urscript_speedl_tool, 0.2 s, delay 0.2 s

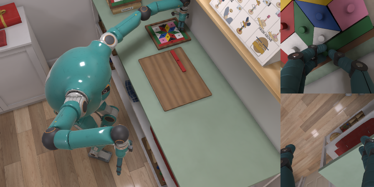R -92 1196 473, 0 100 0, 26 0 96, 126, tips 0 -75 146, 12 74 147, -12 74 147. L 284 1409 1561, 0 100 0, 28 0 96, 2, tips 0 10 146, 12 -9 147, -12 -9 146. Base. Camera 1443, -1 82 57, 100 1 0

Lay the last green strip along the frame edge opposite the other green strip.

speedl(in_tool([0.000, 0.000, 0.000, 0.00, 0.00, 0.00]), a=5) # right
rq_move(0) # right
set_thumb([0.000, 0.000, 0.000]) # right
set_index([0.000, 0.000, 0.000]) # right
set_middle([0.000, 0.000, 0.000]) # right
speedl(in_tool([0.001, -0.004, -0.005, 0.00, 0.00, 0.00]), a=5) # left
rq_move(223) # left
set_thumb([0.000, 0.006, -0.001]) # left
set_index([0.000, 0.000, 0.000]) # left
set_middle([0.000, 0.000, 0.000]) # left
set_base([0.000, 0.000, 0.00])
